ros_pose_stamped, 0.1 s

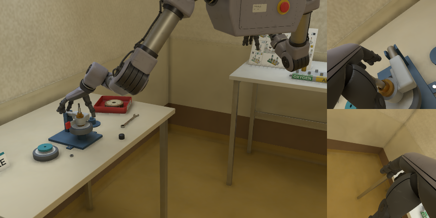R 522 -339 325, 0 0 -100, 100 0 0, 96, tips 15 -12 123, 26 105 124, 5 106 125, -16 106 122, -40 102 103. L 385 568 129, 3 1 -100, -66 -75 -2, 96, tips 15 22 118, 27 -114 121, 5 -117 119, -17 -117 116, -42 -111 96. Base. Camera -1126 723 737, 88 -31 -37, -33 -94 0
right_pose: {position: {x: 0.5220, y: -0.3391, z: 0.3247}, orientation: {x: 0.707, y: 0.707, z: 0.000, w: 0.000}}
right_gripper: {position: 0.0960}
right_thumb: {thumb_x: 0.0150, thumb_y: -0.0120, thumb_z: 0.1231}
right_index: {index_x: 0.0259, index_y: 0.1054, index_z: 0.1244}
right_middle: {middle_x: 0.0050, middle_y: 0.1063, middle_z: 0.1253}
right_ring: {ring_x: -0.0161, ring_y: 0.1062, ring_z: 0.1217}
right_little: {little_x: -0.0397, little_y: 0.1020, little_z: 0.1032}
left_pose: {position: {x: 0.3854, y: 0.5676, z: 0.1295}, orientation: {x: -0.934, y: 0.356, z: -0.011, w: 0.009}}
left_gripper: {position: 0.0960}
left_thumb: {thumb_x: 0.0149, thumb_y: 0.0223, thumb_z: 0.1177}
left_index: {index_x: 0.0268, index_y: -0.1140, index_z: 0.1207}
left_middle: {middle_x: 0.0050, middle_y: -0.1167, middle_z: 0.1193}
left_ring: {ring_x: -0.0172, ring_y: -0.1166, ring_z: 0.1160}
left_little: {little_x: -0.0418, little_y: -0.1111, little_z: 0.0965}
base: {forward: 0.0000, left: 0.0000, turn_left: 0.000}

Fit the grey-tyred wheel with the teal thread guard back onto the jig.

right_pose: {position: {x: 0.5221, y: -0.3389, z: 0.3247}, orientation: {x: 0.707, y: 0.707, z: 0.000, w: 0.000}}
left_pose: {position: {x: 0.3827, y: 0.5723, z: 0.1499}, orientation: {x: -0.934, y: 0.356, z: -0.010, w: 0.008}}
left_thumb: {thumb_x: 0.0150, thumb_y: 0.0223, thumb_z: 0.1178}
left_index: {index_x: 0.0272, index_y: -0.1179, index_z: 0.1174}
left_middle: {middle_x: 0.0050, middle_y: -0.1166, middle_z: 0.1194}
left_ring: {ring_x: -0.0172, ring_y: -0.1167, ring_z: 0.1159}
left_little: {little_x: -0.0416, little_y: -0.1113, little_z: 0.0964}
base: {forward: 0.0003, left: 0.0000, turn_left: 0.000}
